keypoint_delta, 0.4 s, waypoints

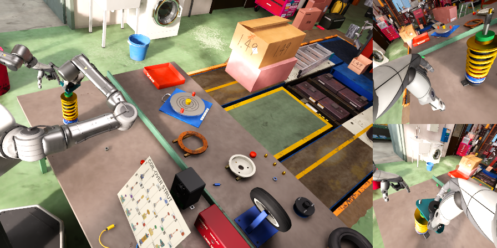R -413 1026 1249, -35 93 13, 38 1 93, 21, tips 15 24 122, 18 74 124, 7 49 67, -11 47 60. L -572 1165 1388, 16 97 -21, -79 0 -62, 65, tips 10 4 134, 16 -106 135, 7 -47 80, -11 -43 71. Base. Camera 2171, 15 68 72, 98 -21 0

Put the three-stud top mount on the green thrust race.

R480504525505501516494500487t501514497i502487495m500500500r500499500 L500500500t500501500i500499500m500500500r500500499 B500500500
